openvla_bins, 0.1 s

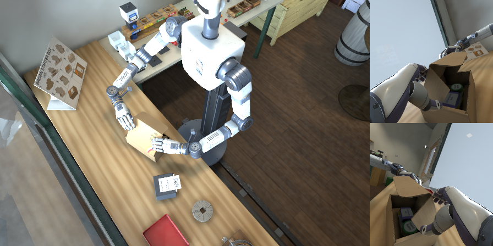R -304 3 1504, 48 78 41, 17 37 -91, 76, tips 15 0 124, 21 92 125, 4 90 125, -13 91 122, -28 92 108. L -140 115 1460, -63 5 77, 76 26 60, 73, tips 15 -4 125, 21 -94 125, 4 -90 126, -13 -91 122, -27 -93 108. Base. Camera 2244, 2 -51 -86

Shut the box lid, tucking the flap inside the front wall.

127 121 121 141 124 145 203 128 131 128 128 127 128 128 128 128 128 128 128 128 128 128 128 128 129 128 128 128 203 128 128 128 128 128 128 128 128 128 128 128 128 128 128 128 128 128 128
